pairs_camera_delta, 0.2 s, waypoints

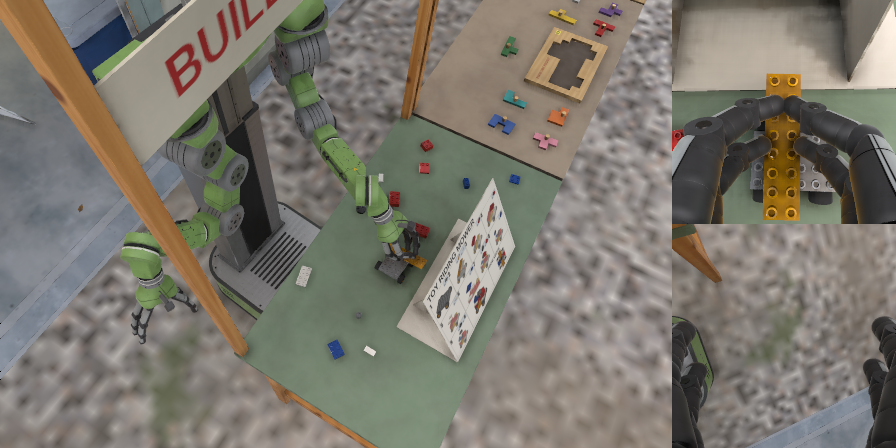R -444 248 1286, -1 76 65, -73 44 -52, 126, tips 18 -74 147, 18 74 147, -18 74 147, -18 -74 147. L 210 83 1422, 51 67 53, -56 73 -39, 0, tips 18 6 146, 18 -7 146, -18 -18 147, -18 16 147. Base. Camera 1387, 0 -48 -87

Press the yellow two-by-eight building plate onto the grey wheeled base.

R: position x=+0 y=+0 z=+0 | L: position x=-9 y=+18 z=+16 rotation rx=-0.4 ry=+0.0 rz=+0.6 grip=+1 thumb thumb_x=+0 thumb_y=-3 thumb_z=-1 index index_x=+0 index_y=+4 index_z=-1 middle middle_x=+0 middle_y=+6 middle_z=-2 ring ring_x=+0 ring_y=-7 ring_z=-2 | base forward=+0 left=+0 turn_left=+0.0
